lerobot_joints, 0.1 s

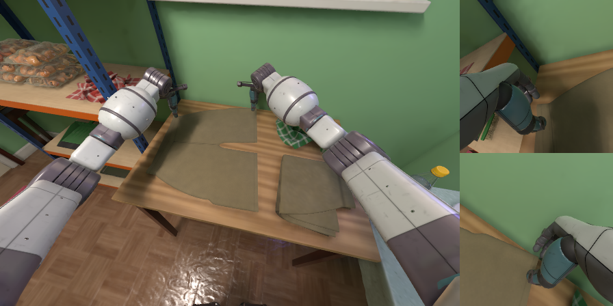R joints 87 19 -53 61 28 -65 41, 999 -131 835, 4 0 -100, 99 -11 4, 42, tips 21 25 153, 30 91 155, 5 84 154. L joints 78 31 -41 74 25 -74 44, 939 298 836, 0 0 -100, -95 -31 0, 45, tips 21 -25 153, 30 -91 155, 6 -91 154. Torso joints 438. Base. Head 0 52. Camera 207 0 1386, 62 0 -78, 0 -100 0
{"right_j1.pos": 86.9, "right_j2.pos": 18.8, "right_j3.pos": -53.2, "right_j4.pos": 61.0, "right_j5.pos": 27.8, "right_j6.pos": -65.4, "right_j7.pos": 41.3, "right_grip.pos": 35, "right_thumb_x.pos": 21.4, "right_thumb_y.pos": 25.0, "right_thumb_z.pos": 152.8, "right_index_x.pos": 29.6, "right_index_y.pos": 90.7, "right_index_z.pos": 154.7, "right_middle_x.pos": 5.4, "right_middle_y.pos": 83.9, "right_middle_z.pos": 153.8, "left_j1.pos": 77.6, "left_j2.pos": 30.8, "left_j3.pos": -41.2, "left_j4.pos": 74.0, "left_j5.pos": 25.3, "left_j6.pos": -74.1, "left_j7.pos": 43.6, "left_grip.pos": 38, "left_thumb_x.pos": 21.5, "left_thumb_y.pos": -25.4, "left_thumb_z.pos": 153.1, "left_index_x.pos": 29.7, "left_index_y.pos": -90.8, "left_index_z.pos": 154.8, "left_middle_x.pos": 6.0, "left_middle_y.pos": -90.6, "left_middle_z.pos": 154.4, "t1.pos": 437.9, "forward.pos": 0.0, "left.pos": 0.0, "turn_left.pos": 0.0, "pan.pos": 0.0, "tilt.pos": 51.7}

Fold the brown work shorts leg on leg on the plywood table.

{"right_j1.pos": 88.1, "right_j2.pos": 17.6, "right_j3.pos": -53.0, "right_j4.pos": 57.1, "right_j5.pos": 30.3, "right_j6.pos": -65.2, "right_j7.pos": 38.1, "right_grip.pos": 42, "right_thumb_x.pos": 20.7, "right_thumb_y.pos": 24.9, "right_thumb_z.pos": 153.1, "right_index_x.pos": 29.6, "right_index_y.pos": 90.9, "right_index_z.pos": 154.0, "right_middle_x.pos": 6.4, "right_middle_y.pos": 99.2, "right_middle_z.pos": 154.7, "left_j1.pos": 77.8, "left_j2.pos": 30.5, "left_j3.pos": -41.3, "left_j4.pos": 73.2, "left_j5.pos": 25.3, "left_j6.pos": -73.8, "left_j7.pos": 43.4, "left_grip.pos": 37, "left_thumb_x.pos": 21.7, "left_thumb_y.pos": -25.7, "left_thumb_z.pos": 153.1, "left_index_x.pos": 29.6, "left_index_y.pos": -90.3, "left_index_z.pos": 155.0, "left_middle_x.pos": 6.0, "left_middle_y.pos": -90.5, "left_middle_z.pos": 154.4, "t1.pos": 437.8, "forward.pos": 0.0, "left.pos": 0.0, "turn_left.pos": 0.0, "pan.pos": 0.0, "tilt.pos": 51.6}
